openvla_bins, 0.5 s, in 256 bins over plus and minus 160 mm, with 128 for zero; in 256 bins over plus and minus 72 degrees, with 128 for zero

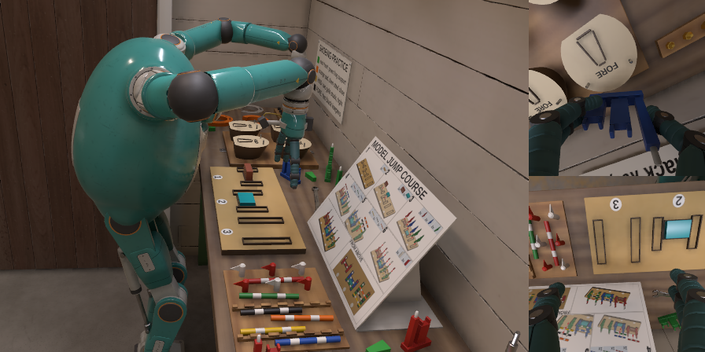R 57 -18 1190, -9 90 42, -16 -43 89, 126, tips 0 -75 146, 12 74 147, -12 74 147. L 140 -258 1840, 10 92 39, 40 -39 83, 62, tips 0 44 145, 12 -26 145, -12 -44 147. Base. Camera 685, 9 -90 -42

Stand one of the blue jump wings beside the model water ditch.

128 128 128 128 128 128 255 128 128 128 128 128 128 128 128 128 81 167 36 125 156 143 97 128 127 128 128 129 128 128 130 128 128 128 128
